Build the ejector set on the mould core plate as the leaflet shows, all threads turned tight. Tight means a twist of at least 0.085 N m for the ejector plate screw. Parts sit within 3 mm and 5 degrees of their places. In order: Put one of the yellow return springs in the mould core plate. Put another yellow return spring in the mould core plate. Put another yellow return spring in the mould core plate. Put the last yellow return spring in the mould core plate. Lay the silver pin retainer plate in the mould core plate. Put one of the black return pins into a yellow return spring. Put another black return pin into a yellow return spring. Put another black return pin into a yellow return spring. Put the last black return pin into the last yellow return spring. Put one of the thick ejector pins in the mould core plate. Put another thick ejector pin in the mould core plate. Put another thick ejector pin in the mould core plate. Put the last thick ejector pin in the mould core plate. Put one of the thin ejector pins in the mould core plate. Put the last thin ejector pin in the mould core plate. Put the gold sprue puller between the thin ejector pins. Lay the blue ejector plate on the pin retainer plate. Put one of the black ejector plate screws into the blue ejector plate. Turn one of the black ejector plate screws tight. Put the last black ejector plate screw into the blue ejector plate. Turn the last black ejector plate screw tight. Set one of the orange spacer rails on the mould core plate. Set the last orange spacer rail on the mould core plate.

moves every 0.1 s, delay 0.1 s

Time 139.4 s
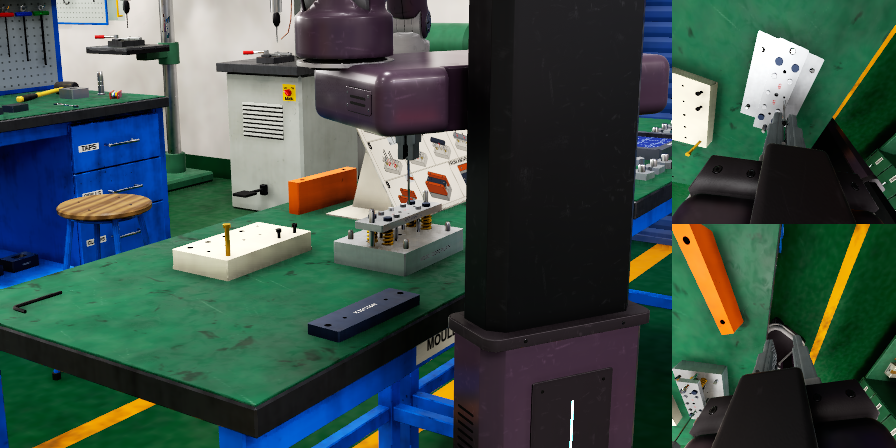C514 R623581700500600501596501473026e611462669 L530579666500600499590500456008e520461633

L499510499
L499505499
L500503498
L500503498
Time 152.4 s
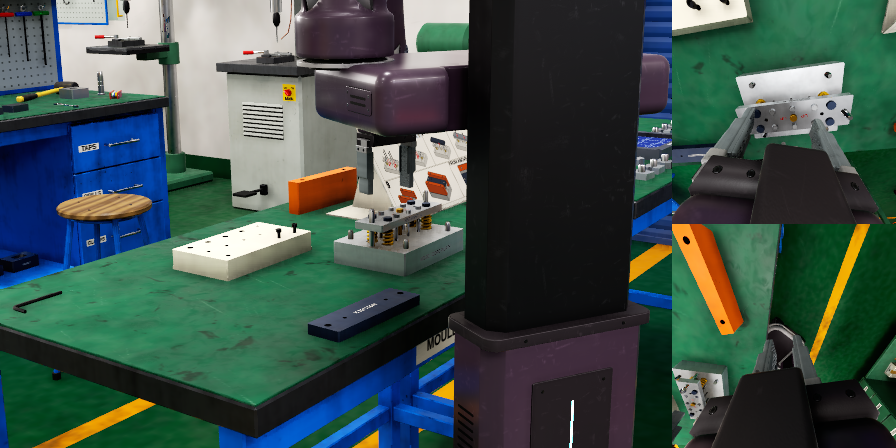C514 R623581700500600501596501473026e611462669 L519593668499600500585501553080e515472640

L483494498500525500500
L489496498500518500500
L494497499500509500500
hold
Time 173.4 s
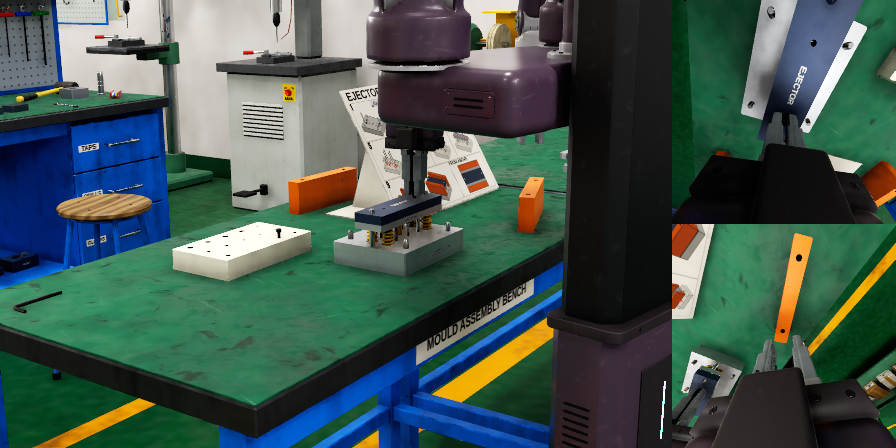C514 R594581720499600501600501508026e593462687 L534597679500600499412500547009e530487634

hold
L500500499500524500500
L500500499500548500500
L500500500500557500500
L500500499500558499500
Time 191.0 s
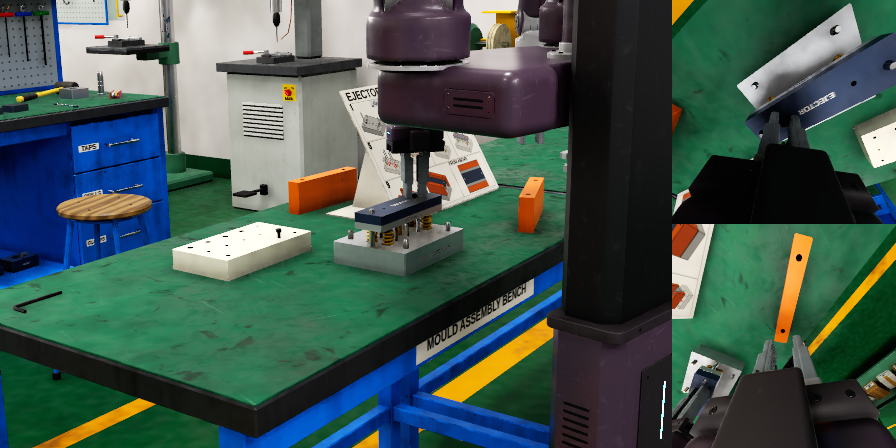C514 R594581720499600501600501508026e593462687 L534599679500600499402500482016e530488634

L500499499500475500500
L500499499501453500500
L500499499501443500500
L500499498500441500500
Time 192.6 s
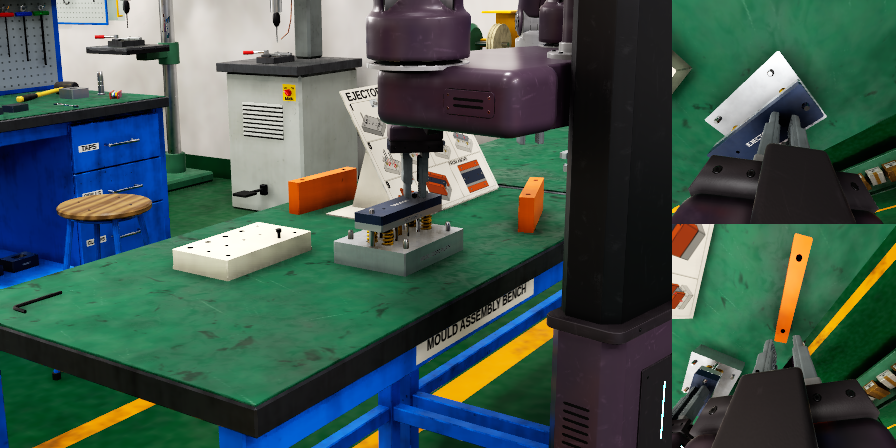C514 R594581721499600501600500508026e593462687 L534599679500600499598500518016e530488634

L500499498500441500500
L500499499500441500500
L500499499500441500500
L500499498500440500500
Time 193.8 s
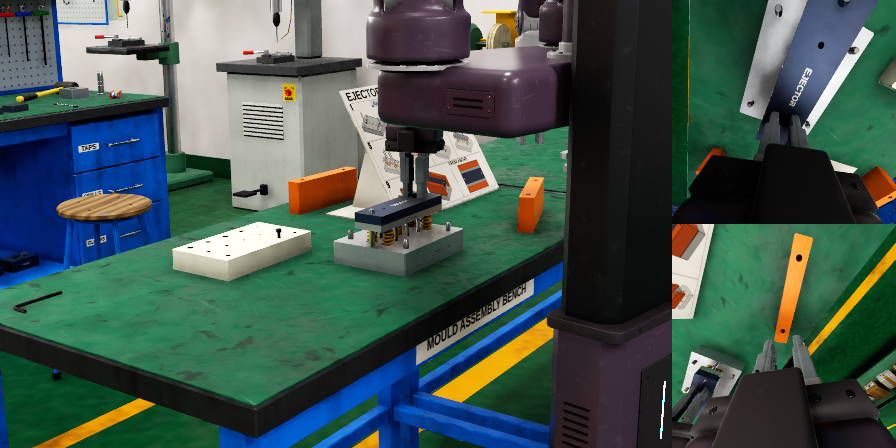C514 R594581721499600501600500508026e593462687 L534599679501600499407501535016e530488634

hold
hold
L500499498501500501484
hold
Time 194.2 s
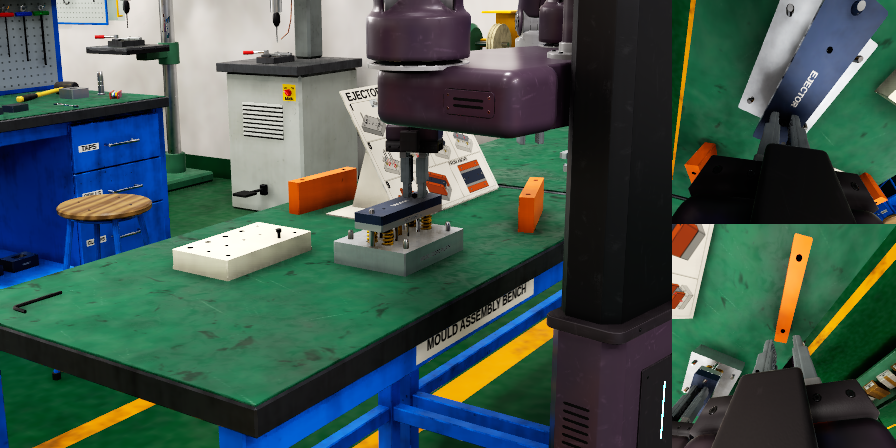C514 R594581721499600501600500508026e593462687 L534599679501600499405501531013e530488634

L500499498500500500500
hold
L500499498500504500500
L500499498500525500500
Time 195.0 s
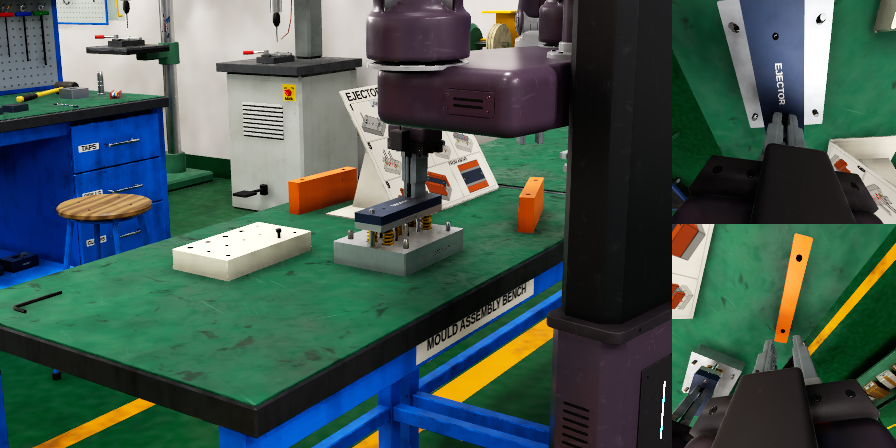C514 R594581721499600501600500508026e593462687 L534599679500600499447501585009e530488634

L500500498500559500500
L500500498500559500500
L500500498500559500500
L500500498500559500500
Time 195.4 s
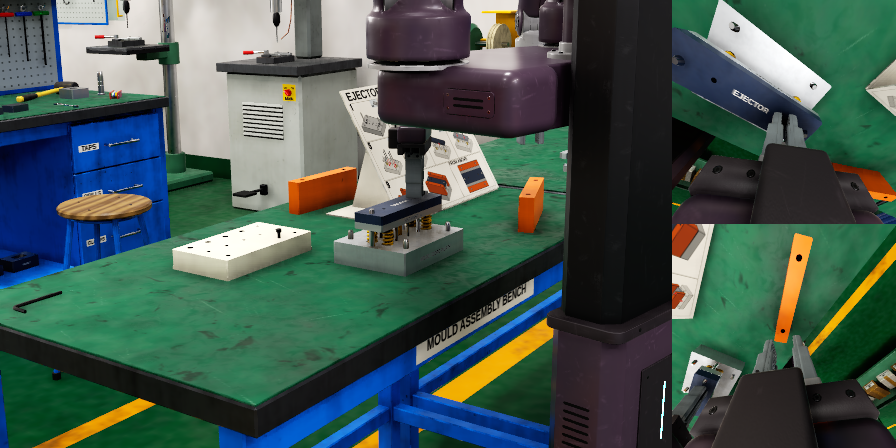C514 R594581720499600501600500508026e593462687 L534599679500600500532500595009e530488634

L500500498500559500500
L500500498500559500500
L500500498500559500500
L500500498500559500500
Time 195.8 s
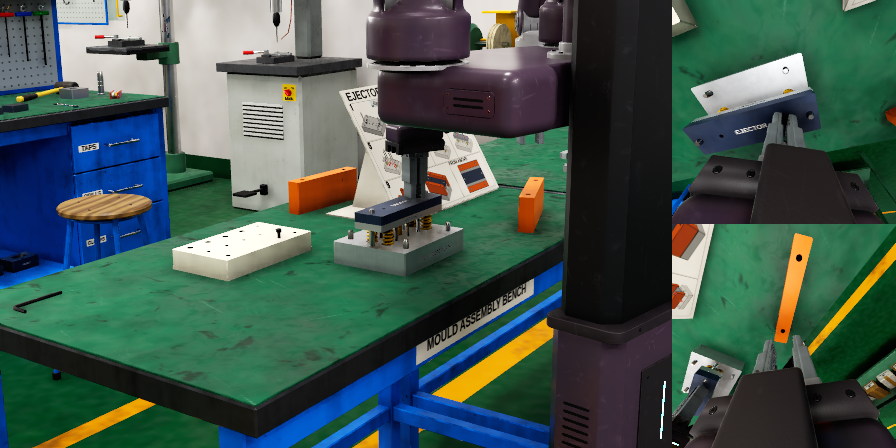C514 R594581721499600501600500508026e593462687 L534599679500600499594500535009e530488634

L500500498500559500500
L500500498500559500500
L500500498500559500500
L500500498500559500500
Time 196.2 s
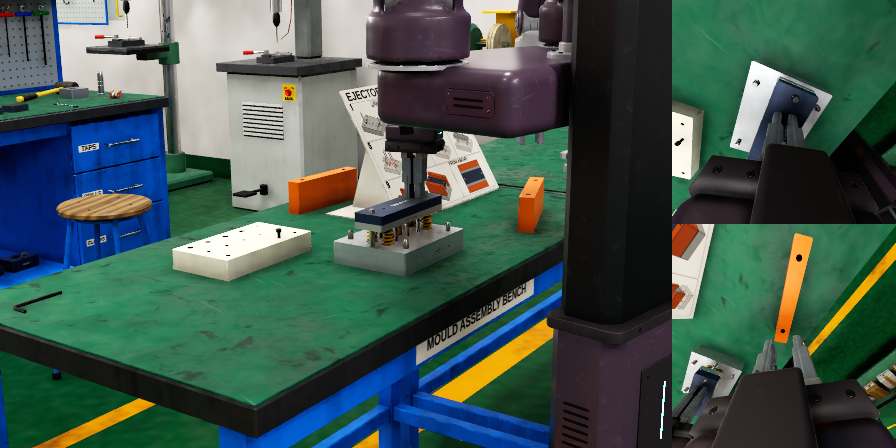C514 R594581721499600501600500508026e593462687 L534599679501600499586499449009e530488634

L500500498500559500500
L500500498500559500500
L500500498500559500500
L500500498501559500500
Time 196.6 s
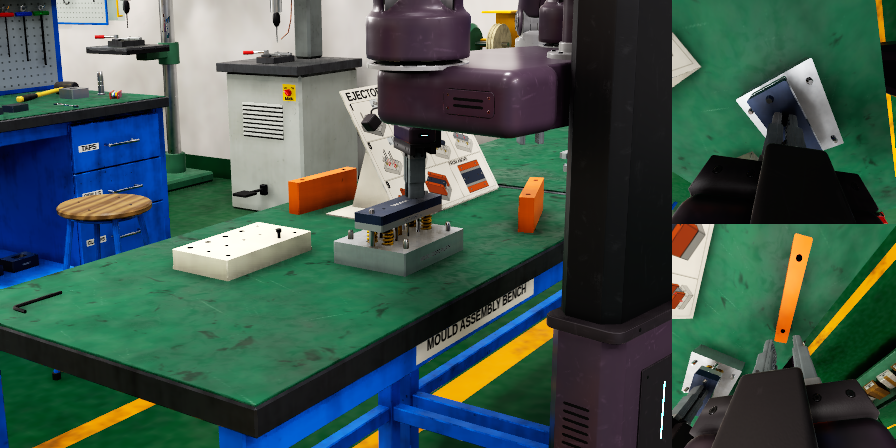C514 R594581721499600501600500508026e593462687 L534599679500600499515499401009e530488634

L500500498501559500500
L500500498500559500500
L500500498500559500500
L500500498500559500500
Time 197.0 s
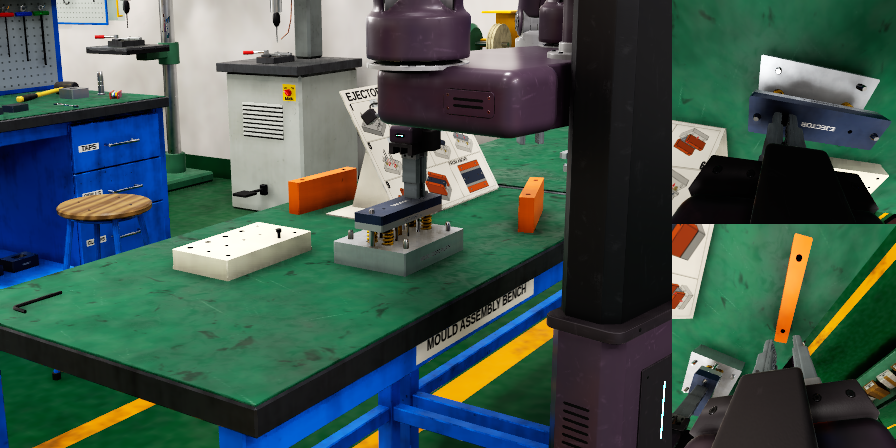C514 R594581721499600501600500508026e593462687 L534599679500600499432499426009e530488634

L500500498500555500500
L500500498500535500500
hold
L500500498500502500500
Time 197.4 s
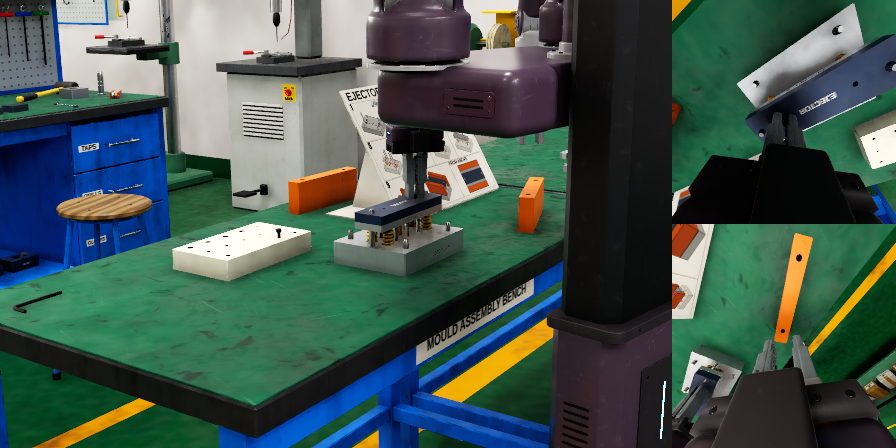C514 R594581721499600501600500508026e593462687 L534599679500600499402500481008e530488634

hold
hold
L500500498500499500510
L500500498500499500507
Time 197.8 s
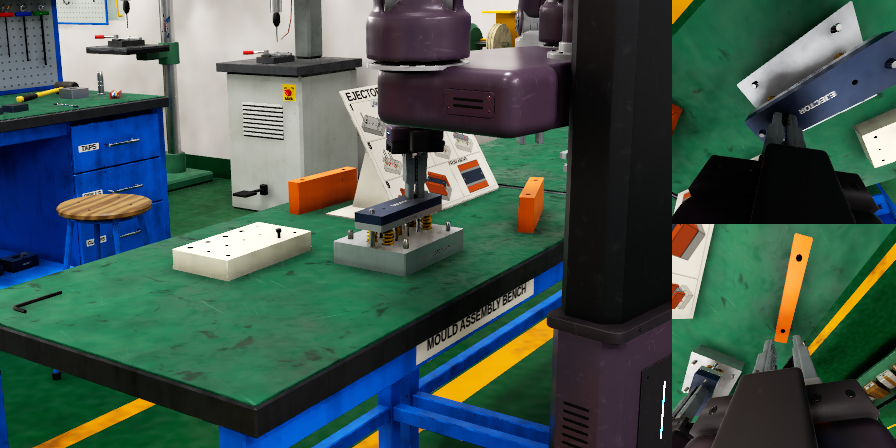C514 R594581721499600501600500508026e593462687 L534599679500600499402500482008e530488634

hold
hold
L500498499500496500500
L500498499500475500500
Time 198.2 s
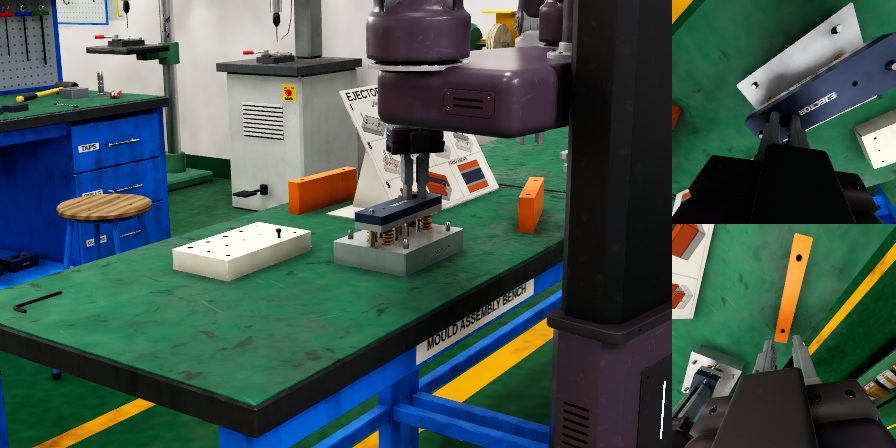C514 R594581721499600501600500508026e593462687 L534599679500600499402500481015e530488634

L500499499501453500500
L500499499501443500500
L500499498500441500500
L500499499500440500500
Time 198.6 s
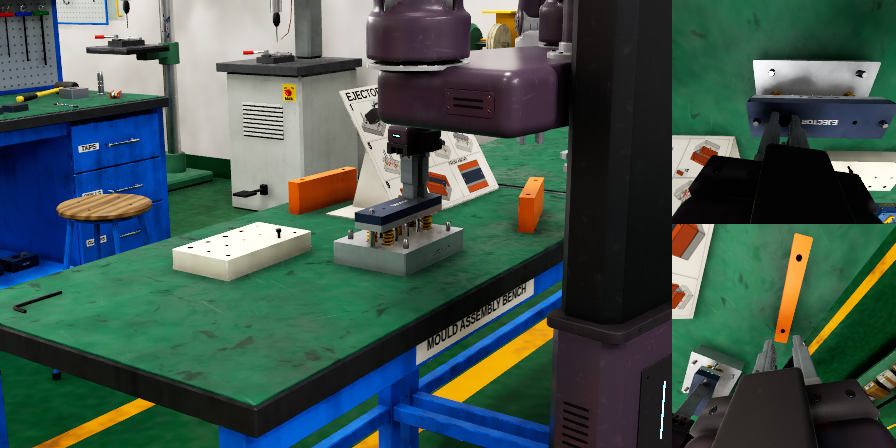C514 R594581720499600501600500508026e593462687 L534599679500600499436500423015e530488634

L500499499500440500500
L500499498500441500500
L500499498500441500500
L500499499500441500500
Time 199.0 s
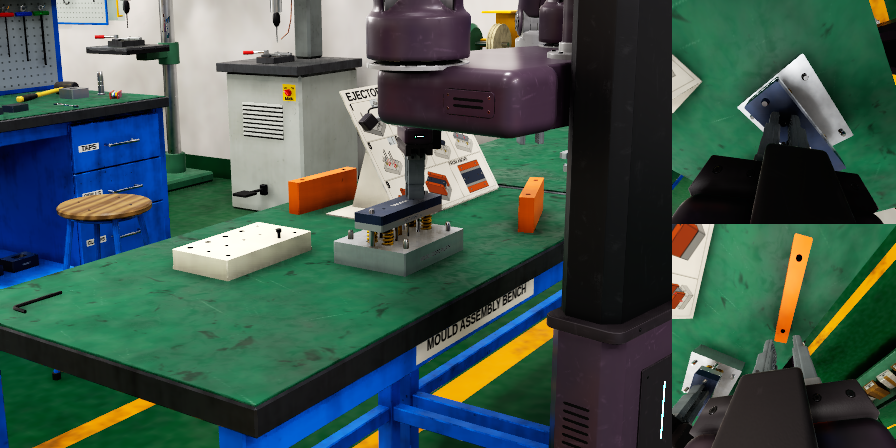C514 R594581721499600501600501508026e593462687 L534599679500600499520499402015e530488634

L500499499500441500500
L500499498500441500500
L500499498500441500500
L500499499500441500500
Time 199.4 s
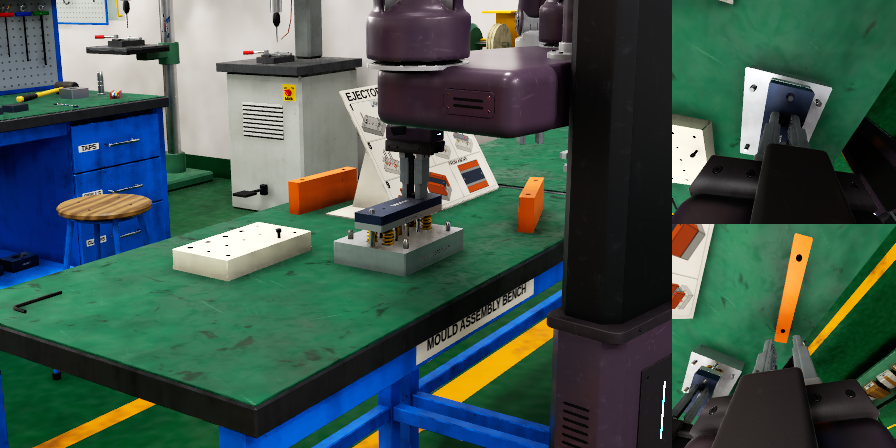C514 R594581721499600501600500508026e593462687 L534599679500600499589500454015e530488634

L500499499500441500500
L500499498500441500500
L500499498500441500500
L500499498500441500500
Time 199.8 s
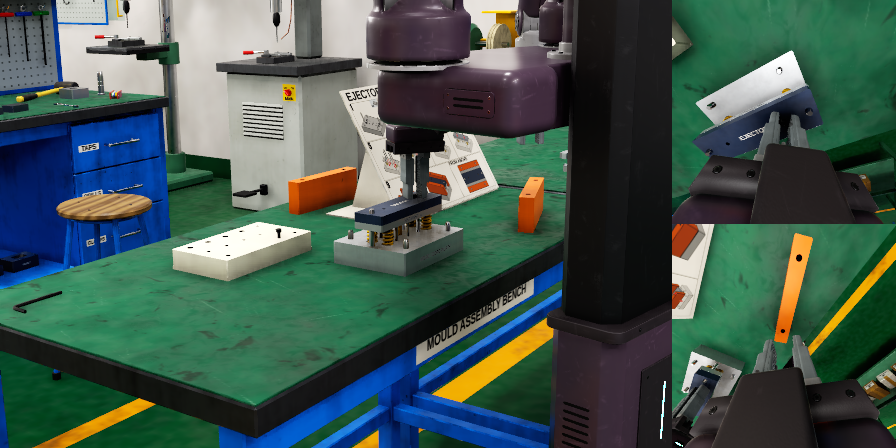C514 R594581721499600501600500508026e593462687 L534599679500600499592501540015e530488634

L500499499500441500500
L500499499500441500500
L500500499501441500500
L500499499501440500500
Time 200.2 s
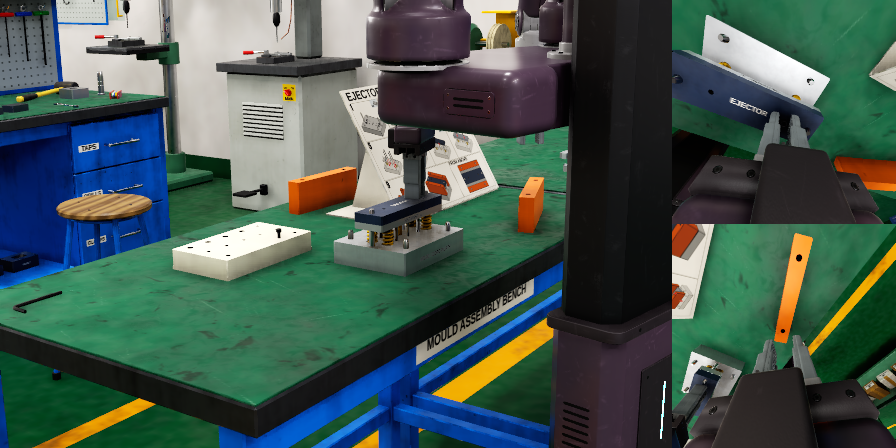C514 R594581721499600501600500508026e593462687 L534599679500600499527501596015e530488634

L500499498500441500500
L500499498500441500500
L500499498500441500500
L500499499500441500500
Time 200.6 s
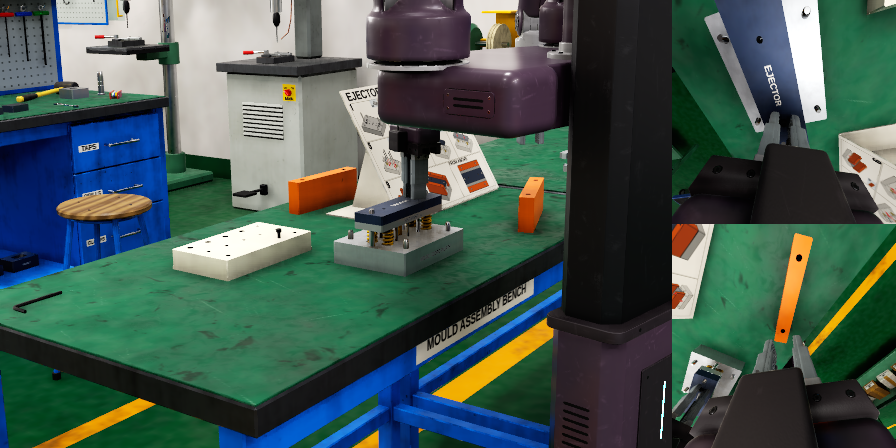C514 R594581721499600501600500508026e593462687 L534599679500600499442501582015e530488634

L500499499500445500500
L500499499500465500500
hold
hold
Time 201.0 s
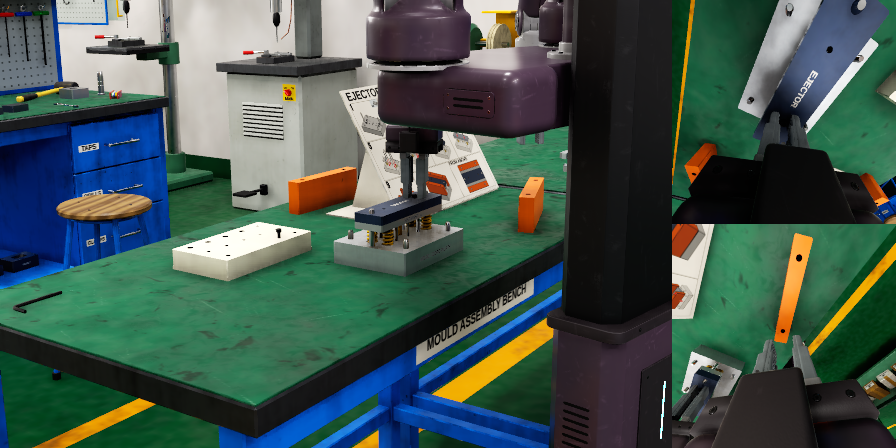C514 R594581721499600501600500508026e593462687 L534599679501600499405501530015e530488634

L500499498501500501500
hold
hold
L500499499500501500485
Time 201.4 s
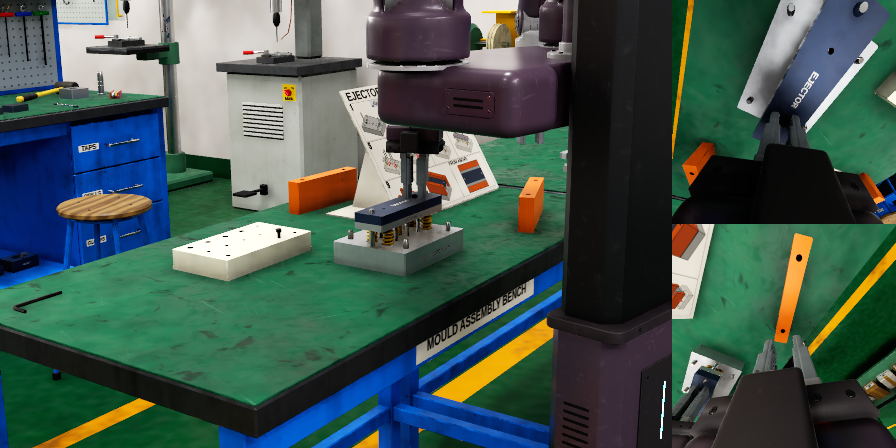C514 R594581720499600501600501508026e593462687 L534599679500600499405500530015e530488634

hold
hold
hold
L500499498500504500500
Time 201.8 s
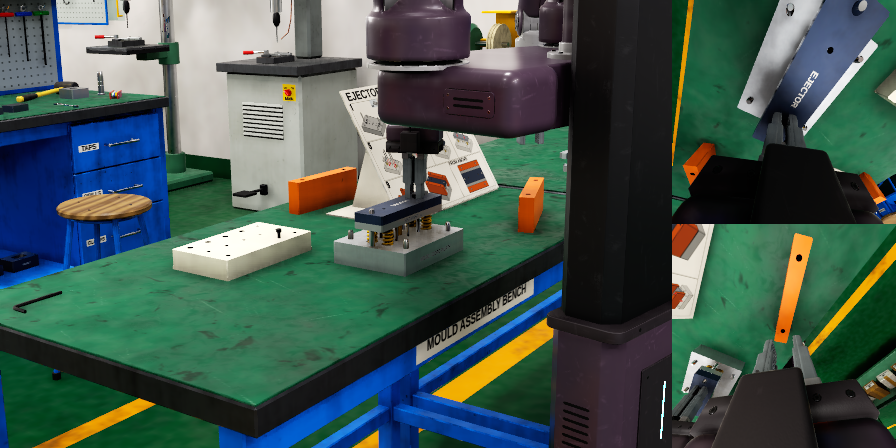C514 R594581720499600501600500508026e593462687 L534599679500600499405500531009e530488634

L500499498500524500500
L500499498500546500500
L500499498500557500500
L500499498500559499500
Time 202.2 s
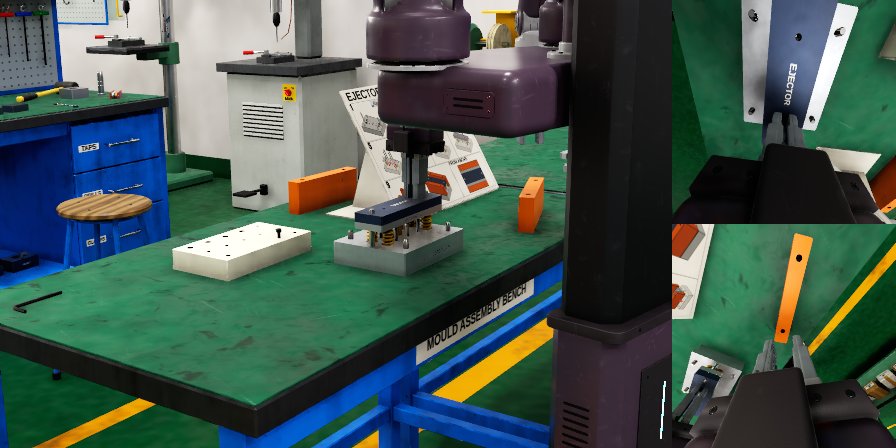C514 R594581721499600501600500508026e593462687 L534599679500600499429500570009e530488634

L500499498500560499500
L500499498500560500500
L500499498500559500500
L500499498500559500500
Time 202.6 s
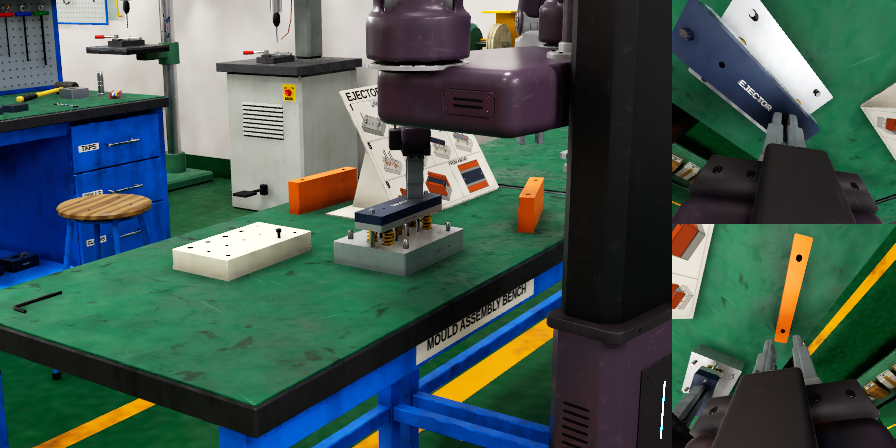C514 R594581721499600501600500508026e593462687 L534599679500600499511501599009e530488634

L500499498500559500500
L500499498500560500500
L500499498500560500500
L500500498500559500500
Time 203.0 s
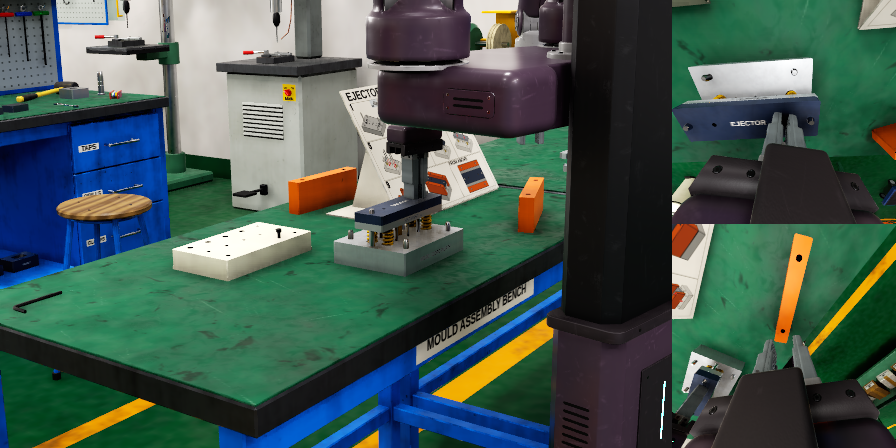C514 R594581721499600501600500508026e593462687 L534599679500600499584500554009e530488634

L500500498500559500500
L500500498500560500500
L500500498500559500500
L500500498500559500500
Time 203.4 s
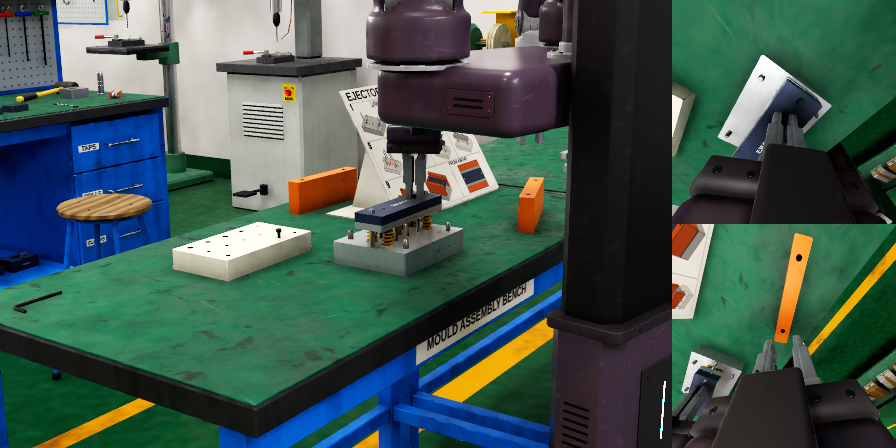C514 R594581720499600501600500508026e593462687 L534599679500600499595500468009e530488634

L500500498500559500500
L500500498500559500500
L500500498500560500500
L500500498500560500500
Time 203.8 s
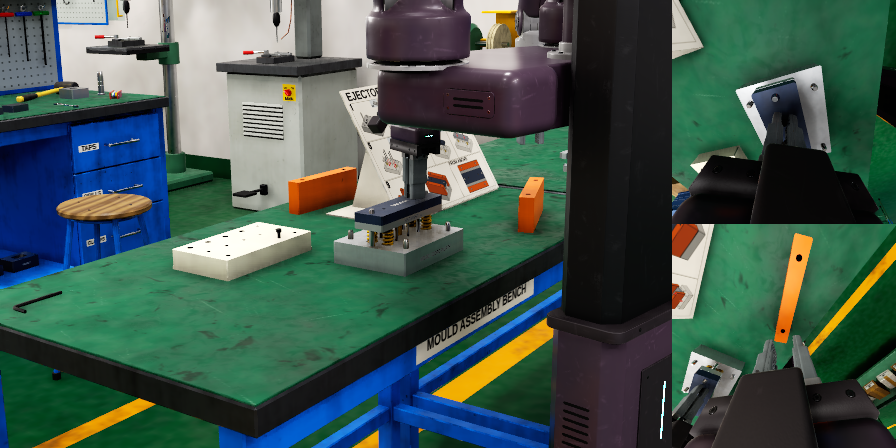C514 R594581721499600501600500508026e593462687 L534599679500600499535499406009e530488634

L500500498500559500500
L500500498500559500500
L500500498500559500500
L500500498500560500500
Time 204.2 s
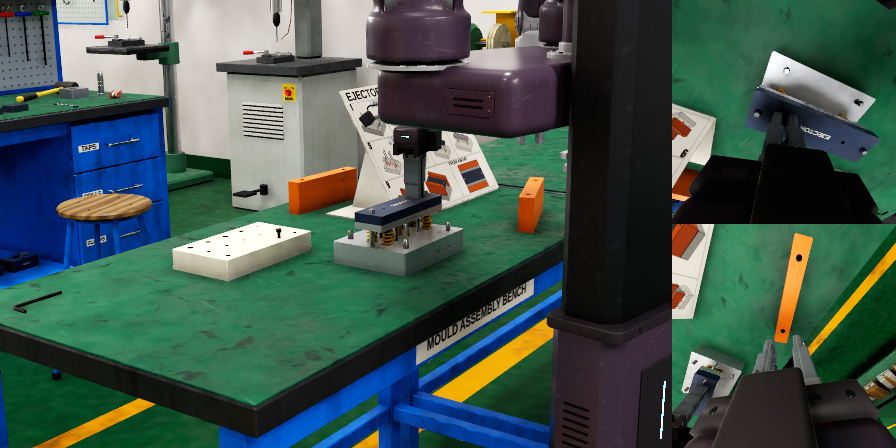C514 R594581721499600501600500508026e593462687 L534599679500600499449499414009e530488634

L500500498500560499500
L500500498500555499500
L500500498500534500500
L500500498501512500500
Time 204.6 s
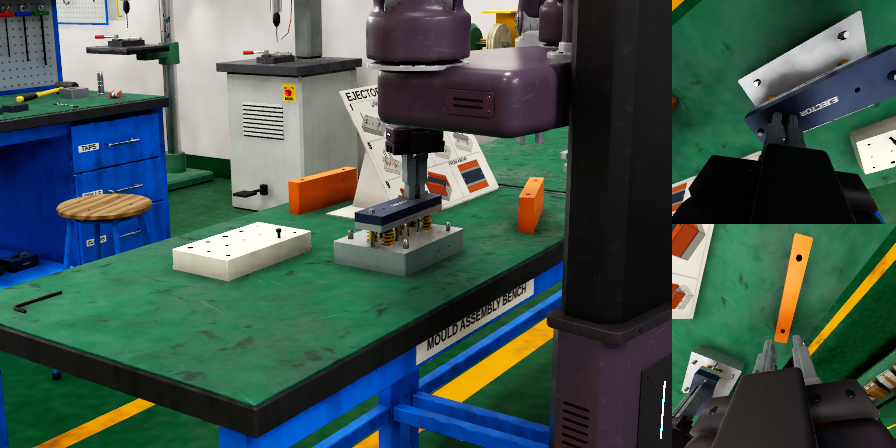C514 R594581721499600501600500508026e593462687 L534599679500600499402500479009e530488634

hold
L500500498500500500500
hold
L500500498500500500510
L500500498500500500507
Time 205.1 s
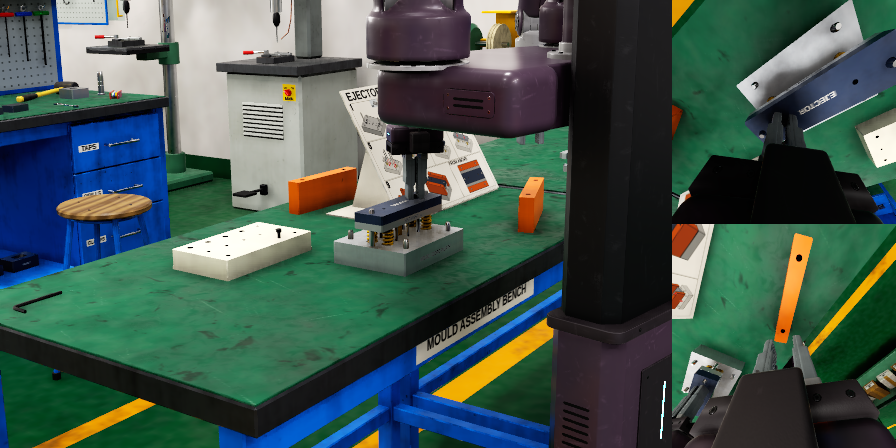C514 R594581721499600501600500508026e593462687 L534599679500600499401500484009e530488634

hold
hold
L500499499500495500500
L500499499500475500500
L500499499500453500500
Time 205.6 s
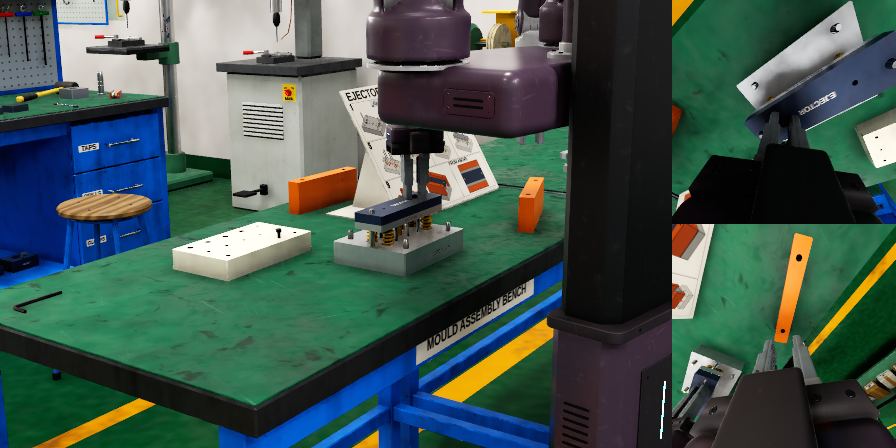C514 R594581720499600501600501508026e593462687 L534599679500600499402500481016e530488634

L500499499500442500500
L500499499500440500500
L499499499500441500500
L500499499500441500500
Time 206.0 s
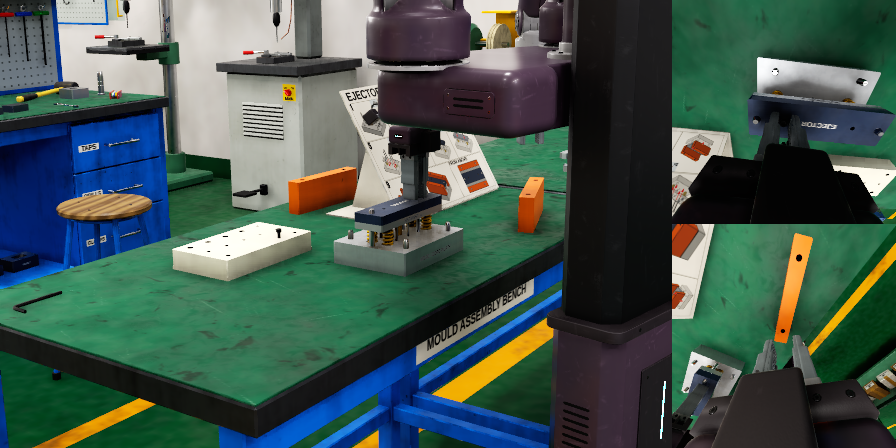C514 R594581721499600501600500508026e593462687 L534599679500600499444499417016e530488634

L500499498500441500500
L500499498500441500500
L500499499500440500500
L500499499500440500500
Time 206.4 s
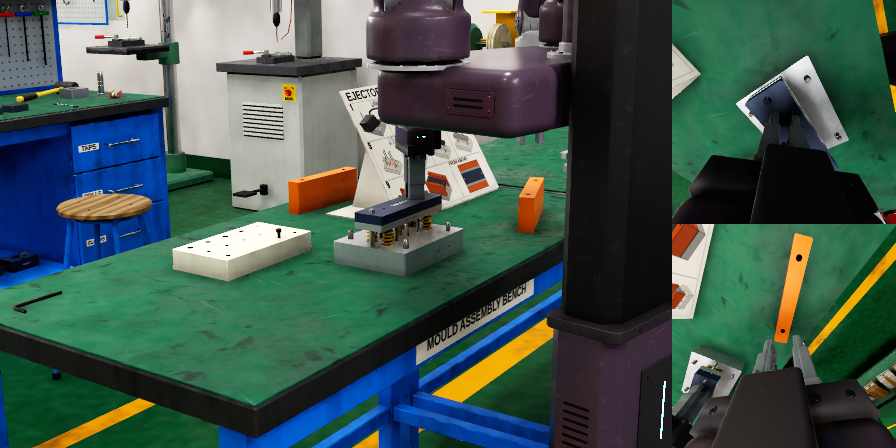C514 R594581721499600501600501508026e593462687 L534599679500600499529499404016e530488634

L500499498500441500500
L500499498500441500500
L500499499500441500500
L500499499500441500500
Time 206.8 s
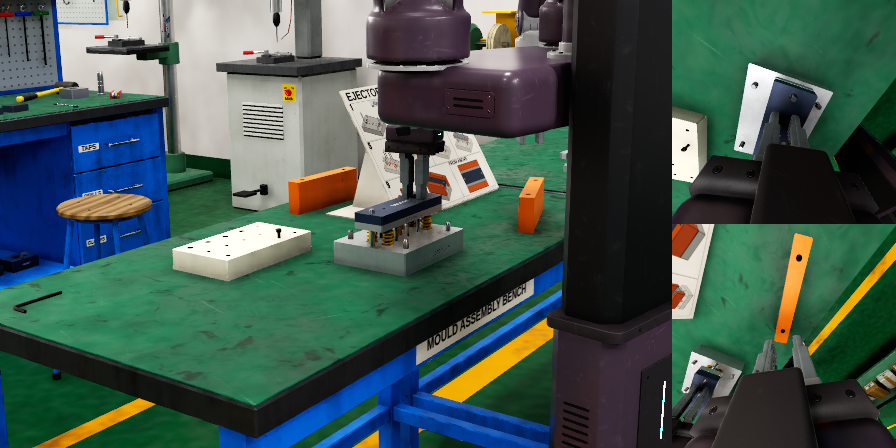C514 R594581721499600501600500508026e593462687 L534599679500600499593500462016e530488634

L500499498500441500500
L500499498500441500500
L500499499500441500500
L500499499500441500500
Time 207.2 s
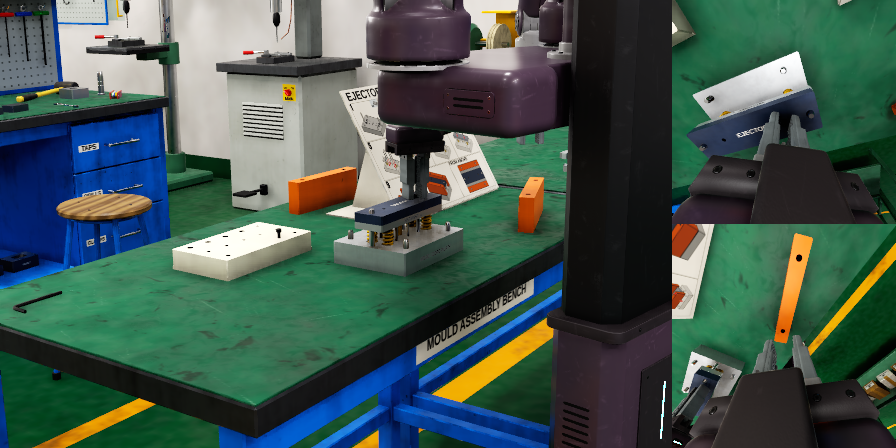C514 R594581721499600501600500508026e593462687 L534599679500600499588501548016e530488634

L500499498500440500500
L500499498500440500500
L500499499501441500500
L500499499501441500500
